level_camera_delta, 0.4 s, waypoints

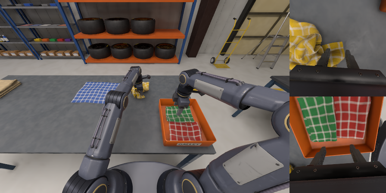R 197 467 362, -1 100 0, -3 0 -100, 66. L -26 583 633, 18 98 6, 10 4 -99, 42. Base. Head 0 45. Camera 1469, 0 71 71, 100 0 0

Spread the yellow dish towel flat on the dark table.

R494500492500497500500 L506508500495477496500 B500499500
